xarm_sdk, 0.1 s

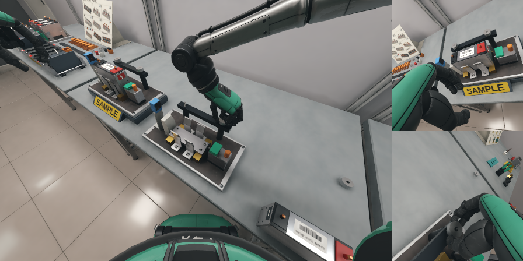R 423 -88 120, -4 -1 -100, -23 -97 1, 23, tips 16 28 124, 24 67 126, 6 66 125, -10 43 56, -22 42 51. L 494 437 274, 0 0 -100, -98 17 0, 36, tips 15 -21 124, 24 -72 125, 7 -72 126, -10 -40 66, -22 -39 59. Base. Head 0 45. Camera 136 0 435, 61 0 -79, 0 -100 0
right.set_servo_cartesian([423.1, -87.9, 120.3, 179.2, 2.1, -13.3])
right.set_gripper_position(205)
right.move_thumb(16.3, 28.1, 124.1)
right.move_index(24.3, 66.6, 125.6)
right.move_middle(5.9, 65.9, 124.6)
right.move_ring(-10.3, 42.7, 56.1)
right.move_little(-22.1, 41.9, 50.7)
left.set_servo_cartesian([493.8, 436.9, 274.2, 179.7, 0.1, -100.0])
left.set_gripper_position(322)
left.move_thumb(15.4, -21.0, 124.0)
left.move_index(23.9, -72.2, 125.2)
left.move_middle(6.7, -72.4, 125.5)
left.move_ring(-9.8, -40.1, 66.0)
left.move_little(-21.5, -39.4, 59.2)
base.move(0.0, 0.0, 0.0)
head.move(0.1, 44.7)

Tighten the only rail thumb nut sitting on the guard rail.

right.set_servo_cartesian([423.3, -87.9, 119.9, 179.1, 2.1, -10.0])
right.set_gripper_position(222)
right.move_thumb(16.4, 26.6, 124.0)
right.move_index(24.2, 68.0, 125.5)
right.move_middle(6.0, 66.6, 124.4)
right.move_ring(-10.7, 42.1, 56.0)
right.move_little(-21.6, 41.7, 50.8)
left.set_servo_cartesian([493.7, 436.9, 274.2, 179.7, 0.1, -100.0])
left.set_gripper_position(324)
left.move_thumb(15.5, -20.6, 124.1)
left.move_index(23.9, -71.7, 125.2)
left.move_middle(6.6, -72.9, 125.5)
left.move_ring(-9.8, -40.2, 65.8)
left.move_little(-20.9, -39.4, 58.6)
base.move(-0.2, -0.1, 0.0)
